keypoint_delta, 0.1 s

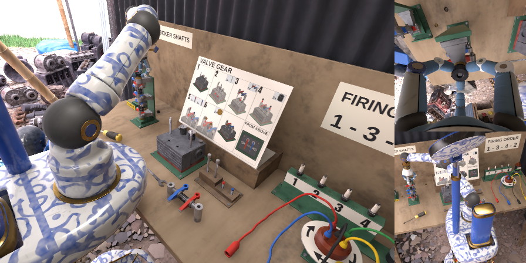R -247 358 1001, 0 100 0, 6 0 -100, 28, tips 0 -21 133, 18 10 133, -21 13 133. Base. Camera 609, 4 54 84, 100 -7 0

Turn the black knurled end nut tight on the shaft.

R500500500508501490492501511t500504497i493496495m510493495 B500500500
